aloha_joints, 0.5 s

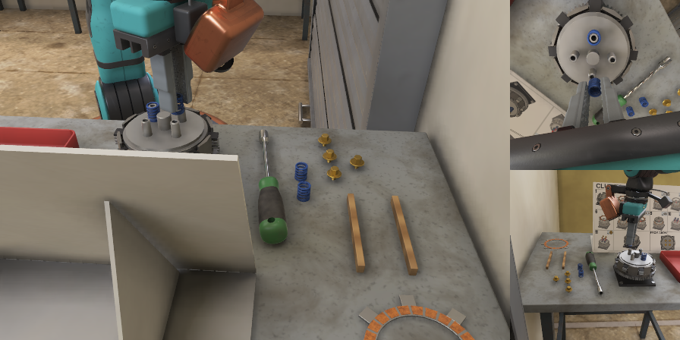R joints -22 -3 107 0 77 -34, 579 204 130, 0 0 -100, -83 56 0, 16. Camera 1064 284 391, -79 2 -61, 3 100 0
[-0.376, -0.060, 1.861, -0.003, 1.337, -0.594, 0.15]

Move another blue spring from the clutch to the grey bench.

[-0.557, -0.030, 1.812, -0.003, 1.356, -0.415, 0.00]
